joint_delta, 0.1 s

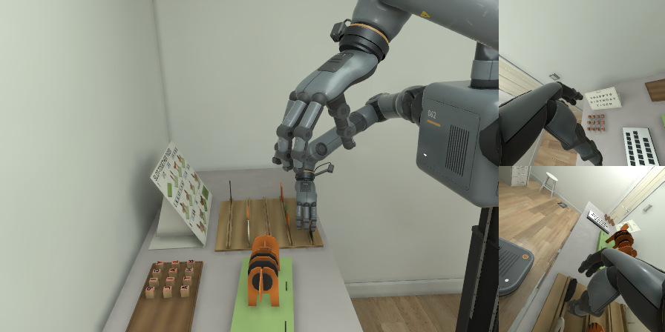R joints -12 79 -15 124 97 -51 -56, 385 -289 75, 0 0 -100, 25 97 0, 60, tips 17 10 124, 27 85 125, 6 88 124, -16 85 121. L joints 99 96 -66 95 -95 91 -134, 539 333 533, 0 0 -100, -91 -42 0, 96, tips 17 13 122, 29 -106 123, 6 -107 125, -18 -107 121. Torso joints 771. Base. Camera 686 844 701, -9 -94 -34, -99 11 -4

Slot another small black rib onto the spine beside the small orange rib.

R516470463475474505488497t500500500i500498500m500498500r500497500 L500500500500500500500500
